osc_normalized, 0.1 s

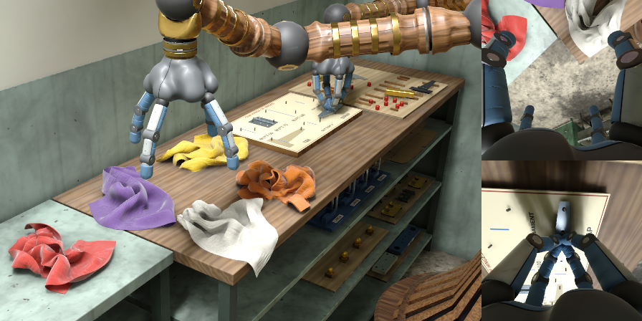R 578 -138 45, -2 1 -100, -67 74 2, 3, tips 0 -11 179, 12 0 180, 0 12 179, -11 0 179. L 519 800 259, 0 0 -100, 0 -100 0, 195, tips 0 110 179, 110 0 179, 0 -110 179, -110 0 179. Base. Camera -95 1694 746, 43 -79 -43, -87 -49 2

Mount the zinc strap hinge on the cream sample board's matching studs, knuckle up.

[0.000, -0.002, -0.017, 0.000, 0.000, 0.000, 1.00, 0.000, 0.000, 0.000, 0.000, 0.000, 0.000, 0.000, 0.000, 0.000, 0.000, 0.000, 0.000, 0.000, 0.000, 0.000, 0.000, 0.000, 0.000, -1.00, 0.000, 0.000, 0.000, 0.000, 0.000, 0.000, 0.000, 0.000, 0.000, 0.000, 0.000, 0.000, 0.000, 0.000, 0.000]
